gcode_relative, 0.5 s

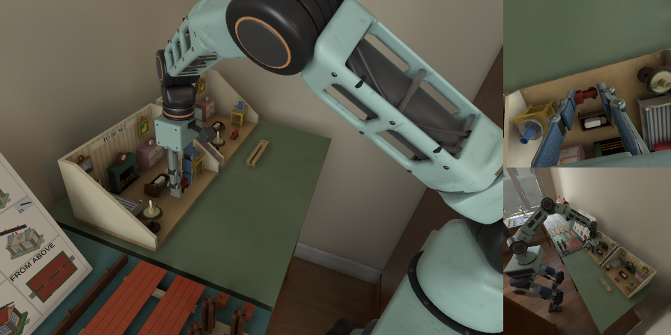R 597 58 60, 0 0 -100, -35 94 0, 40. Base. Camera 103 436 557, 50 -65 -58, -74 -66 10

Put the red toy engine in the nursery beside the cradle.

G91 G1 X-0.2 Y-0.6 Z-22.1 A0.2 B-0.5 C-0.5 S36.4
